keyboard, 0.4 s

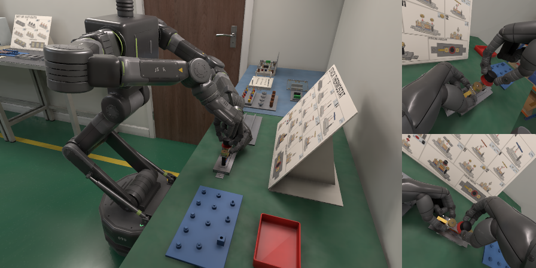R 84 400 668, -2 100 1, 95 2 -32, 17, tips 15 30 124, 24 63 125, 6 62 125, -10 42 58, -22 41 52. L 98 457 699, -55 47 -69, -78 0 62, 6, tips 15 -32 124, 15 -61 125, 7 -44 66, -10 -42 58, -22 -41 53. Base. Camera 491, 1 50 87, 100 -1 0

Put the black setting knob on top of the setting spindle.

R> f6 x15 thumb 0 -4 1 index 1 1 0 middle 0 2 1 ring 0 1 -1 little 0 1 -1 L> x6
